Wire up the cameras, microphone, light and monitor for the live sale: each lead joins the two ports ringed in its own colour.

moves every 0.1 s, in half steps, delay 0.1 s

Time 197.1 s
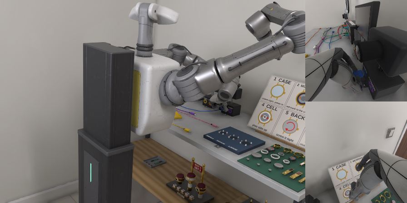C519 R640568619506581558599500489022t515524622i517577624m507547580r489544571e618528507 L610660691540585535564501424006t517465622i518434623m507451567r489454560e536583683

L497504509t502478491
L501502504t502477491
L507500504t502474489i503524486
L509500505t503471486i504527483
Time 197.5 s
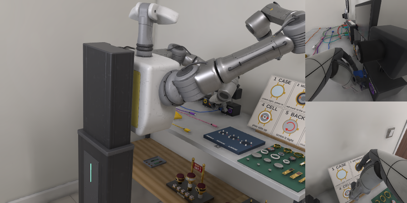C519 R640568619506581558599500489022t515524622i517577624m507547580r489544571e618528507 L610660692540585535565501424005t517464622i521435624m507451567r489454560e536584683

L509500505t503468484i504530480
L507500504t504465481i506532477
Lt504465481
Lt504465481
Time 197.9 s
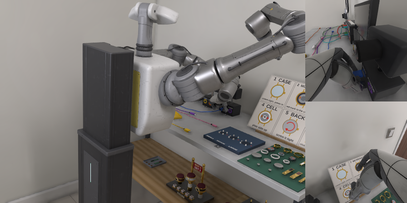C519 R640568619506581558599500489022t515524622i517577624m507547580r489544571e618528507 L611660692540585535565501424005t517464621i519434623m507451567r489454560e536584682

Lt504465481
L506500506t504465481
L511500512t504465481
L516502516t504465482
L518502517t504466482
L516502516t504466482i508533476
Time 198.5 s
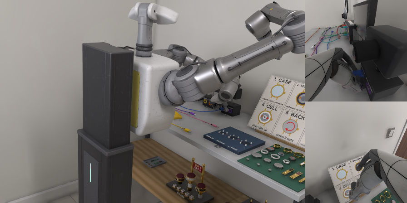C519 R640568619507581558599500489022t515524622i517577624m507547580r489544571e618528507 L612661692540585535565500424005t517463621i518433623m507451567r489454560e537584682

Lt504466482i508533477
Lt504466482
L510502514500500500500t504466483
Lt504466483
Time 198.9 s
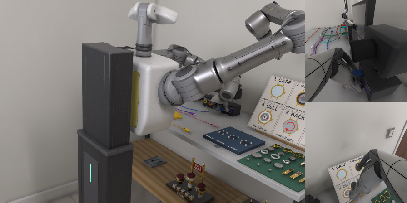C519 R640568619507581558599500489022t515524622i517577624m507547580r489544571e619528507 L613661693540585535565500424005t517463621i518433622m507451567r489454560e537585681

L507500511t502482493i504519491
L504500506t500500499i500501500
L503500503t500501500i499499500
hold
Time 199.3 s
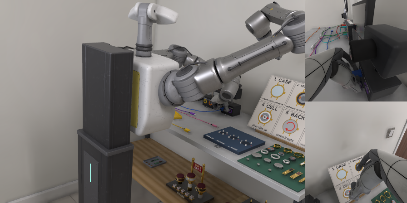C519 R640568620506581558599500489022t515524622i517577624m507547580r489544571e619528507 L613661693540585535565500424006t517465621i521433623m507451567r489454560e537584681

Lt500500501i499499500
Lt500501500
L490496492t500502500i500499500
L481496487500502500500i500499499
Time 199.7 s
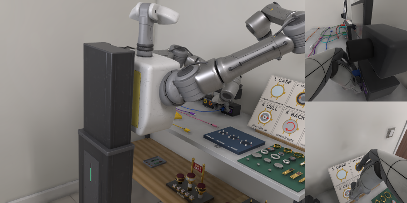C519 R640568619506581558599500489022t515524622i517577624m507547580r489544571e618528507 L614661693540585535565500424009t517466621i518431623m507451567r489454560e537584681

L478496484501504498500i499499499
L478496484501504498500
L479498487500504500500m500500501r500501501
L479498487500504500500t500501500m500501503r500501503
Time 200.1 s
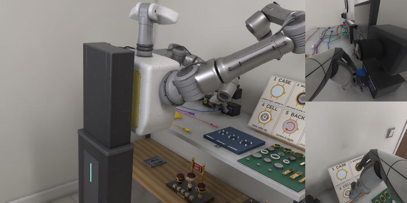C519 R640568619506581558599500489022t515524622i517577624m507547580r489544571e618528507 L609660690542584534562500422011t517467621i518429622m507451567r489454560e535583684

L484498490i500500501m500502507r500501506
L491498495t500502501m500502508r500502507
Lm500501508r500502507
Lm500500506r500501505
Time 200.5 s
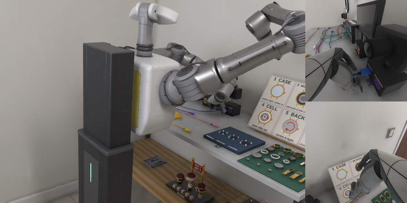C519 R640568619506581558599500489022t515524622i517577624m507547580r489544571e618528507 L607660688542584533562500421011t517469622i518429623m507453575r489456567e534582684

Lt500501500
Lt499504500i499496500
Lt499507500i499493500r500500501
L498498499m500500501
